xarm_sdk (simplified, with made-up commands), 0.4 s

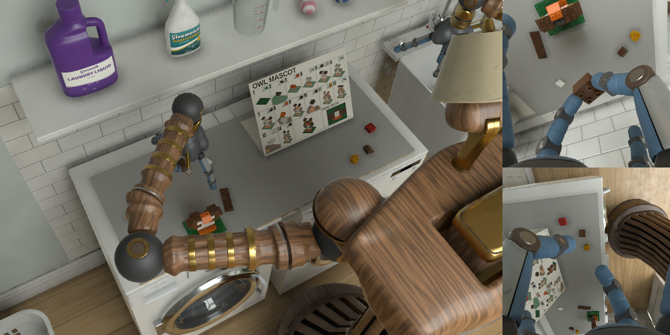R 474 -476 439, 0 0 -100, -62 79 0, 44, tips 0 -32 179, 143 0 160, 0 32 179, -145 0 158. L 589 402 333, 11 5 -99, -39 92 0, 25, tips 0 23 178, 115 0 177, 0 -21 178, -116 0 177. Base. Camera -266 742 1674, 46 -32 -83, -50 -86 5
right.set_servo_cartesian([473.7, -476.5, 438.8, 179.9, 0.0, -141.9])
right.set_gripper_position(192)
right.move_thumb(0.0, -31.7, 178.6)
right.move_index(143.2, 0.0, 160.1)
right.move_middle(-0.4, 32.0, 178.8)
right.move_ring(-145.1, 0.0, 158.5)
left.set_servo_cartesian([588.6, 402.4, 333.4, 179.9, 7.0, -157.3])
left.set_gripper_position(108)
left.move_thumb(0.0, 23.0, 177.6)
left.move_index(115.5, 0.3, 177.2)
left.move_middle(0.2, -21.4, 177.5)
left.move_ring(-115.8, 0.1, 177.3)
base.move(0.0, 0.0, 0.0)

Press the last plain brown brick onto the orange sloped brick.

right.set_servo_cartesian([473.7, -476.5, 438.9, 179.8, 0.0, -141.9])
right.move_thumb(0.0, -31.8, 178.6)
right.move_index(146.6, 0.0, 156.7)
right.move_middle(-0.4, 32.2, 178.8)
right.move_ring(-146.8, 0.0, 157.6)
left.set_servo_cartesian([579.7, 398.8, 313.4, 179.9, 6.9, -159.6])
left.set_gripper_position(44)
left.move_thumb(0.0, 1.6, 164.6)
left.move_index(115.4, 0.3, 177.3)
left.move_middle(0.2, 8.7, 158.5)
left.move_ring(-115.7, 0.1, 177.3)
